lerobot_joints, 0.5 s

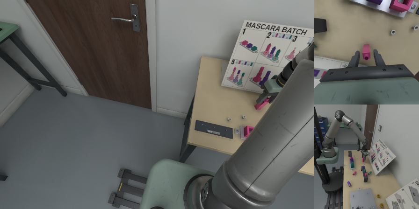R joints 6 24 -21 109 11 49 -53, 478 -190 911, 1 0 -100, -35 94 0, 42. Torso joints 460. Base. Camera -1 169 1458, 51 14 -85, 27 -96 0
{"j1.pos": 6.5, "j2.pos": 24.1, "j3.pos": -20.9, "j4.pos": 108.9, "j5.pos": 11.2, "j6.pos": 48.5, "j7.pos": -53.4, "grip.pos": 38, "t1.pos": 460.5, "forward.pos": 0.0, "left.pos": 0.0, "turn_left.pos": 0.0}

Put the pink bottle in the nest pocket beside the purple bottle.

{"j1.pos": 5.9, "j2.pos": 22.4, "j3.pos": -21.5, "j4.pos": 109.7, "j5.pos": 10.5, "j6.pos": 49.3, "j7.pos": -51.9, "grip.pos": 12, "t1.pos": 460.5, "forward.pos": 0.0, "left.pos": -0.2, "turn_left.pos": 0.0}
